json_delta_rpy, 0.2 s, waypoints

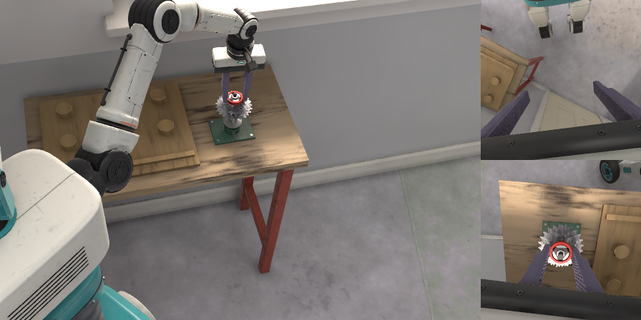R 96 -749 149, 0 -1 -100, 66 75 0, 43. L 371 -37 394, 0 0 -100, 0 100 0, 128. Camera -546 210 1403, 32 -51 -80, -79 -61 7

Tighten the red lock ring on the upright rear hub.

{"right": {"position": {"x": 0.1, "y": -0.1, "z": 0.0}, "rotation": {"roll": 0.0, "pitch": 0.0, "yaw": -0.1}, "grip": 0.45}, "left": {"position": {"x": 0.1, "y": -0.3, "z": 0.0}}}
